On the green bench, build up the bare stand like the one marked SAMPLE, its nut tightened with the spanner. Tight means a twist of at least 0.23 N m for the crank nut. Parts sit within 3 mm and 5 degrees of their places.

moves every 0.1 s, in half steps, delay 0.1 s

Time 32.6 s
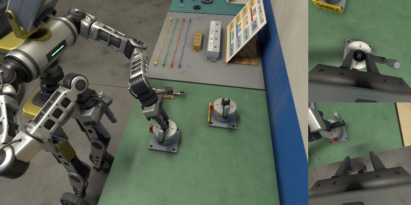C544 R454679400537592491477500403058e391654354 L504701423542590491479500402054e473663499

hold
hold
hold
L499480503
L495464512499502503500
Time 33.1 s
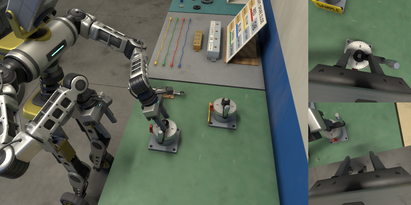C544 R454679400537592491477500403058e390654354 L503699424542590490479499402054e473662500

L479472542501508511500
L465494575505512518500
L458516592507514521500
L452530599508516523500
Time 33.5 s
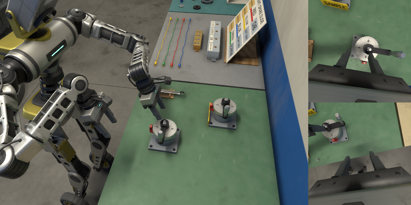C544 R454679400537592491477500403058e390654354 L498696435534594489473499404054e476663508

L452536602508516523500
L452534604510516524500e497506598
L452534604510516524500e494496596
L452536602510516524500
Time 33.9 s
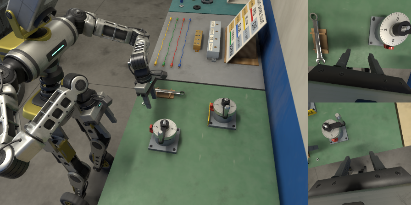C544 R454679400537592491477500403058e390654354 L487704460514599493460499408054e475666534

L455540596511516521500
L461540581509514518500
L472538555506508512500
L486534530504504507500
